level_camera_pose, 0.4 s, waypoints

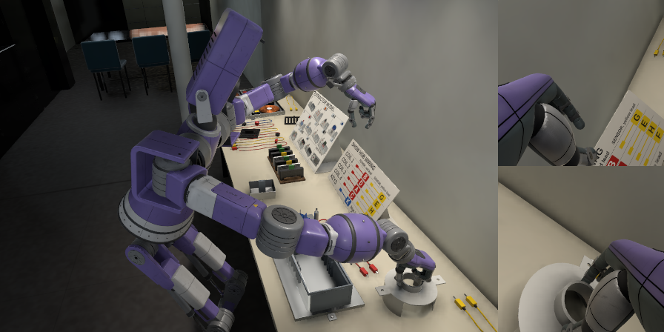R 409 802 712, 0 100 0, 98 0 18, 34, tips 15 13 124, 15 80 125, 7 44 72, -10 40 64. L 363 516 1161, 0 100 0, -92 0 40, 16, tips 15 -25 124, 15 -69 125, 7 -43 74, -10 -40 66. Base. Camera 883, -3 49 87, 100 6 0
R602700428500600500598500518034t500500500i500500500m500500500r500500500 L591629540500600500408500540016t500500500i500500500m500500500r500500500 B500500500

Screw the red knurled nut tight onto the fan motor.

R599691426500600500598500518019t501519497i502482497m500500496r500500496 L591629540500600499409500540015i499501500m500499500
